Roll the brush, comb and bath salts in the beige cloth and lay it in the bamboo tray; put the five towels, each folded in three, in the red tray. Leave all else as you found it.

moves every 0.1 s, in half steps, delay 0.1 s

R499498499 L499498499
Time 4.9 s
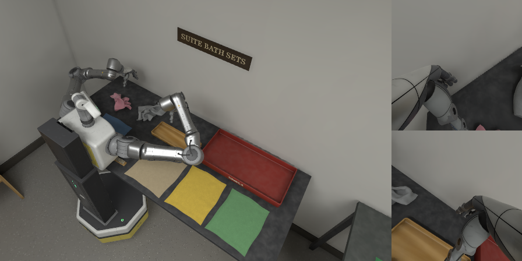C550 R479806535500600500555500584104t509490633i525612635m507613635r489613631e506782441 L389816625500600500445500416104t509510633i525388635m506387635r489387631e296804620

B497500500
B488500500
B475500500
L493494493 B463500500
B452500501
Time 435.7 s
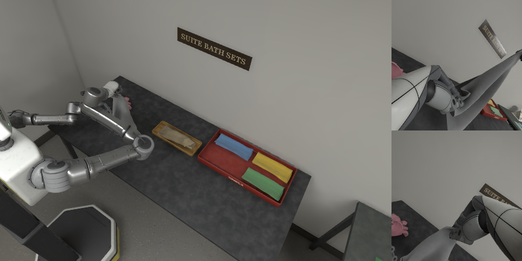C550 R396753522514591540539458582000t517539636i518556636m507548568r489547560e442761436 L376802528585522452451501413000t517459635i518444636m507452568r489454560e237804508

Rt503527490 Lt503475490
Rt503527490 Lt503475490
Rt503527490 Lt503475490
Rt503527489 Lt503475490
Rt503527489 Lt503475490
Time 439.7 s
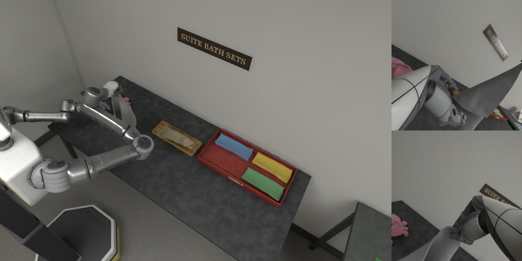C550 R396753523514591540539458582000t517539636i518556636m507548568r489547560e441761436 L365804534585521452451500413035t513485634i517414635m507453581r489456571e226797508

Rt503527489
Rt503527489
Rt503527490
Rt503527490
Rt503527490
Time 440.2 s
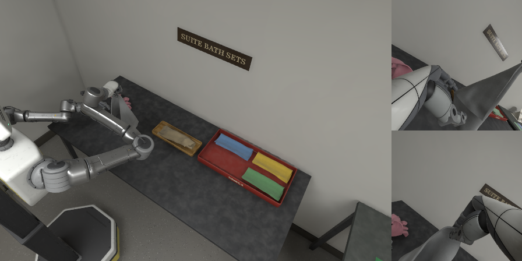C550 R396753523514591540539458582000t517539635i518556636m507548568r489547560e441761436 L365804535585521452451500413035t513485634i517414635m507453581r489456571e226796508

Rt503527489
Rt503527489
Rt503527489
Rt503527490
Rt503527490
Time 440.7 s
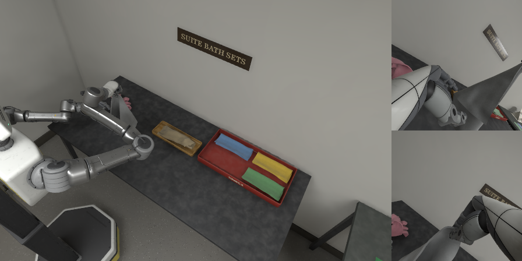C550 R396753523514591540539458582000t517539635i518556636m507548568r489547560e441761436 L365804535585521452451500413035t513485634i517414635m507453581r489456571e226797508

Rt503527490
Rt503527489
Rt503527489
Rt503527489
Rt503527490
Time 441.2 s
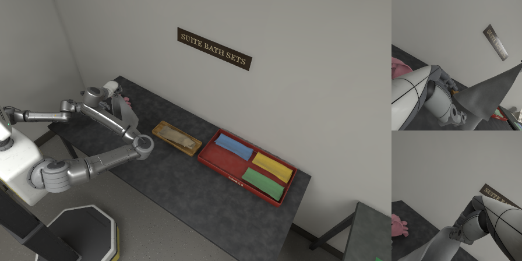C550 R396753523514591540539458582000t517539635i518556636m507548568r489547560e441761436 L365804535585521452451500413035t513485634i517414635m507453581r489456571e226797508

Rt503527490
Rt503527490
Rt503527489
Rt503527489
Rt503527489
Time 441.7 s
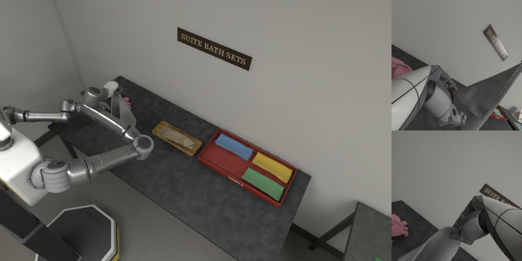C550 R396753523514591540539458582000t517539636i518556636m507548568r489547560e441761436 L365804535585521452451500413035t513485634i517414635m507453581r489456571e226797508

Rt503527489
Rt503527490
Rt503527490
Rt503527490
Rt503527489
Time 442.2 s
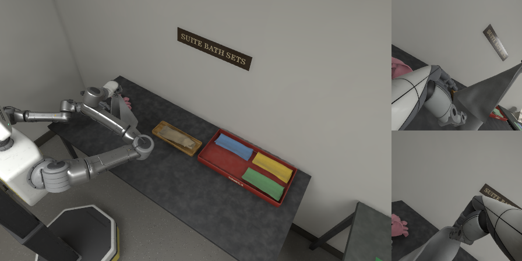C550 R396753523514591540539458582000t517539636i518556636m507548568r489547560e441761436 L365804535585521452451500413035t513485634i517414635m507453581r489456571e226797508

Rt503527489
Rt503527489
Rt503527490
Rt503527490
Rt503527490
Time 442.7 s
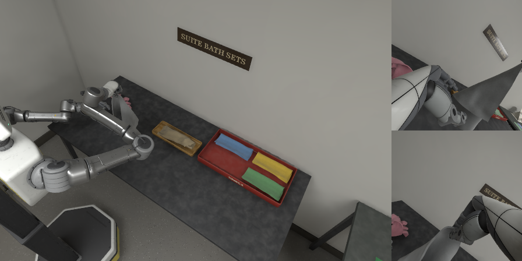C550 R396753523514591540539458582000t517539635i518556636m507548568r489547560e441761436 L365804535585521452451500413035t513485634i517414635m507453581r489456571e226797508

Rt503527489
Rt503527489
Rt503527489
Rt503527490
Rt503527490
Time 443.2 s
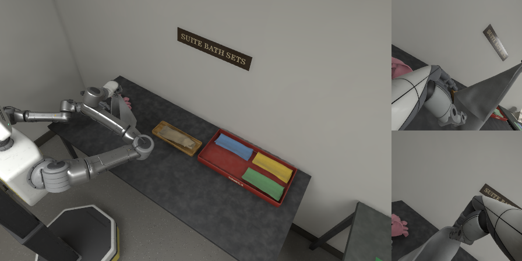C550 R396753523514591540539458582000t517539635i518556636m507548568r489547560e441761436 L365804535585521452451500413035t513485634i517414635m507453581r489456571e226797508

Rt503527490
Rt503527489
Rt503527489
Rt503527489
Rt503527490
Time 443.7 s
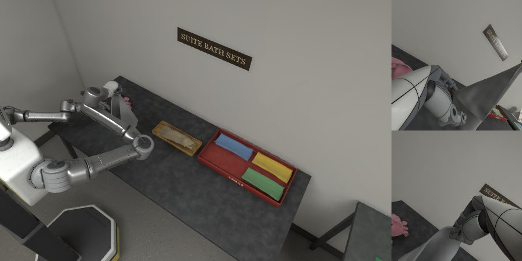C550 R396753523514591540539458582000t517539635i518556636m507548568r489547560e441761436 L365804535585521452451500413035t513485634i517414635m507453581r489456571e226797508

Rt503527490
Rt503527490
Rt503527489
Rt503527489
Rt503527489
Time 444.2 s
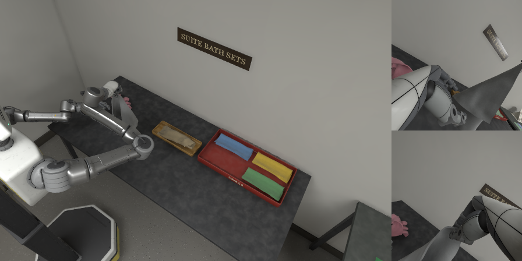C550 R396753523514591540539458582000t517539636i518556636m507548568r489547560e441761436 L365804535585521452451500413035t513485634i517414635m507453581r489456571e226797508

Rt503527490
Rt503527490
Rt503527490
Rt503527489
Rt503527489
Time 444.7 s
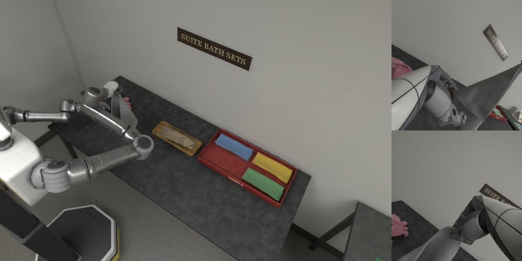C550 R396753523514591540539458582000t517539636i518556636m507548568r489547560e441761436 L365804535585521452451500413035t513485634i517414635m507453581r489456571e226797508

Rt503527489
Rt503527490
Rt503527490
Rt503527490
Rt503527489
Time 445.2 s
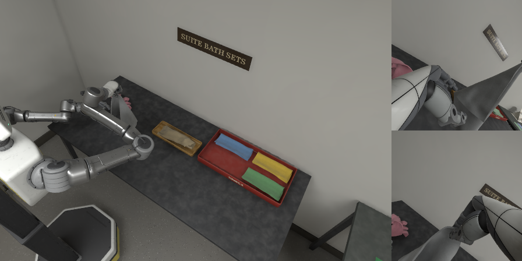C550 R396753523514591540539458582000t517539636i518556636m507548568r489547560e441761436 L365804535585521452451500413035t513485634i517414635m507453581r489456571e226797508

Rt503527489
Rt503527489
Rt503527490
Rt503527490
Rt503527490
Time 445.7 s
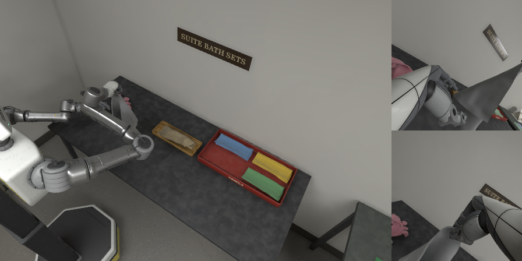C550 R396753523514591540539458582000t517539635i518556636m507548568r489547560e441761436 L365804535585521452451500413035t513485634i517414635m507453581r489456571e226797508

Rt503527489
Rt503527489
Rt503527489
Rt503527490
Rt503527490
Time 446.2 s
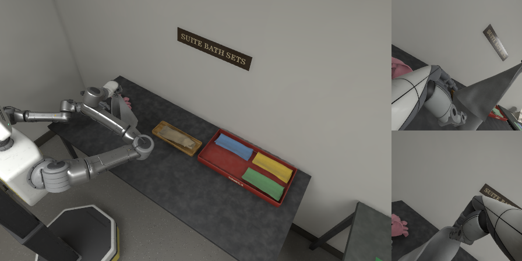C550 R396753523514591540539458582000t517539635i518556636m507548568r489547560e441761436 L365804535585521452451500413035t513485634i517414635m507453581r489456571e226797508

Rt503527490
Rt503527489
Rt503527489
Rt503527489
Rt503527490
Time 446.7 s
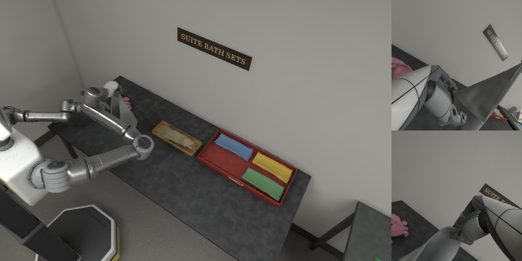C550 R396753523514591540539458582000t517539635i518556636m507548568r489547560e441761436 L365804535585521452451500413035t513485634i517414635m507453581r489456571e226797508

Rt503527490
Rt503527490
Rt503527489
Rt503527489
Rt503527489
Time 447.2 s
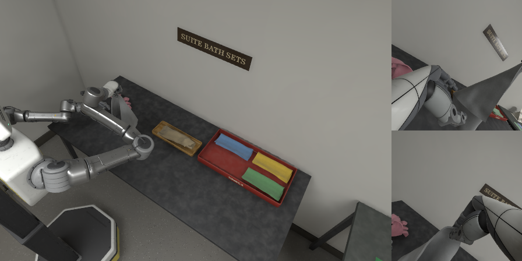C550 R396753523514591540539458582000t517539636i518556636m507548568r489547560e441761436 L365804535585521452451500413035t513485634i517414635m507453581r489456571e226797508

Rt503527490
Rt503527490
Rt503527490
Rt503527489
Rt503527489
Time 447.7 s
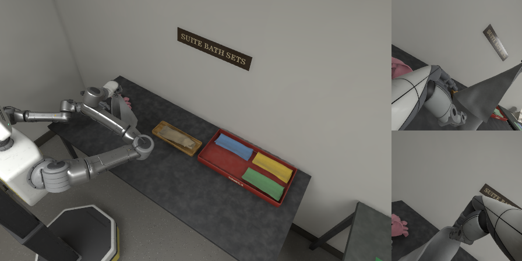C550 R396753523514591540539458582000t517539636i518556636m507548568r489547560e441761436 L365804535585521452451500413035t513485634i517414635m507453581r489456571e226797508

Rt503527489
Rt503527490
Rt503527490
Rt503527490
Rt503527489
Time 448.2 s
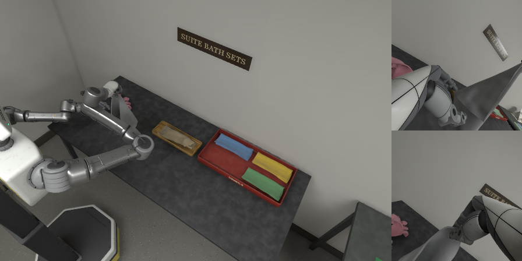C550 R396753523514591540539458582000t517539636i518556636m507548568r489547560e441761436 L365804535585521452451500413035t513485634i517414635m507453581r489456571e226797508

Rt503527489
Rt503527489
Rt503527490
Rt503527490
Rt503527490
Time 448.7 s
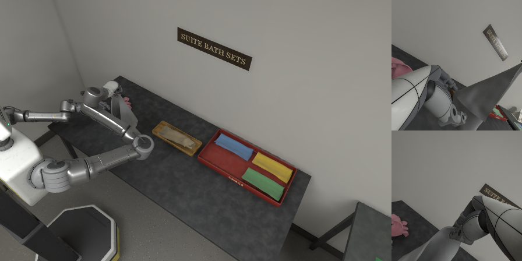C550 R396753523514591540539458582000t517539635i518556636m507548568r489547560e441761436 L365804535585521452451500413035t513485634i517414635m507453581r489456571e226797508

Rt503527489
Rt503527489
Rt503527489
Rt503527490
Rt503527490
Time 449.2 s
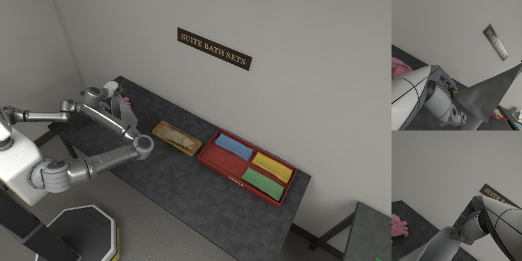C550 R396753523514591540539458582000t517539635i518556636m507548568r489547560e441761436 L365804535585521452451500413035t513485634i517414635m507453581r489456571e226797508

Rt503527490
Rt503527489
Rt503527489
Rt503527489
Rt503527490
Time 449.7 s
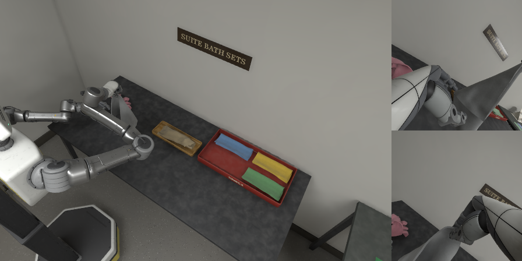C550 R396753523514591540539458582000t517539635i518556636m507548568r489547560e441761436 L365804535585521452451500413035t513485634i517414635m507453581r489456571e226797508

Rt503527490
Rt503527490
Rt503527489
Rt503527489
Rt503527489
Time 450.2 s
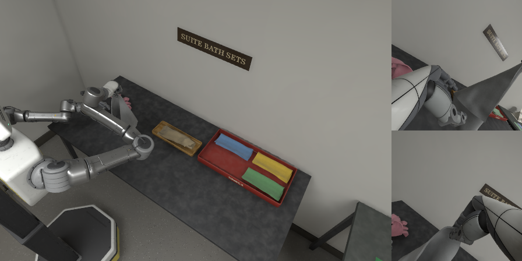C550 R396753523514591540539458582000t517539635i518556636m507548568r489547560e441761436 L365804535585521452451500413035t513485634i517414635m507453581r489456571e226797508

Rt503527490
Rt503527490
Rt503527490
Rt503527489
Rt503527489
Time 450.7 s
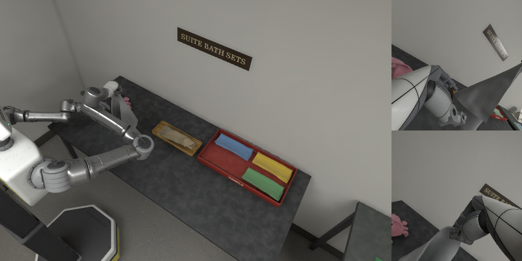C550 R396753523514591540539458582000t517539636i518556636m507548568r489547560e441761436 L365804535585521452451500413035t513485634i517414635m507453581r489456571e226797508

Rt503527489
Rt503527490
Rt503527490
Rt503527490
Rt503527489
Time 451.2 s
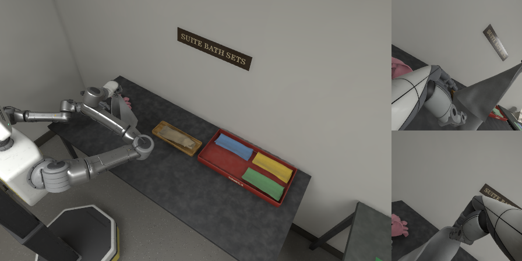C550 R396753523514591540539458582000t517539636i518556636m507548568r489547560e441761436 L365804535585521452451500413035t513485634i517414635m507453581r489456571e226797508

Rt503527489
Rt503527489
Rt503527490
Rt503527490
Rt503527490
Rt503527489
Rt503527489
Rt503527489
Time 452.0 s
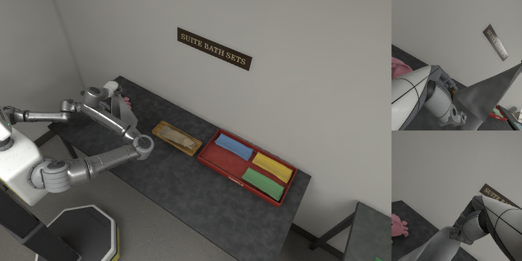C550 R396753523514591540539458582000t517539636i518556636m507548568r489547560e441761436 L365804535585521452451500413035t513485634i517414635m507453581r489456571e226797508

Rt503527490
Rt503527490
Rt503527490
Rt503527489
Rt503527489 L500498497500498500500
Rt503527489 L500498497500496500500
R500498497t503527490 L498498496500494500500
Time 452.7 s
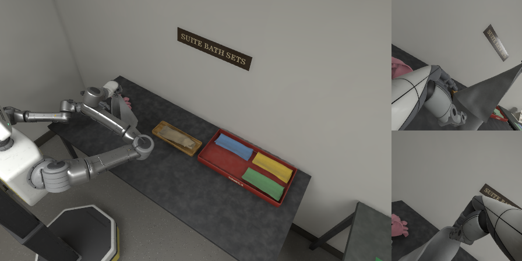C550 R396753523514591540539458582000t517539635i518556636m507548568r489547560e441761436 L365804535586521453452500412035t513485634i517414635m507453581r489456571e226797508

R500498500501502499500t503527490 L498496496500494500500
R500498503t503527490 L500496497500492500500
R500498506500502500500t503527489 L500498497500490500500
R500498506500502500500t503527489 L499498499501488501500
R502496507500502500500t503527489 L500498497501488501500
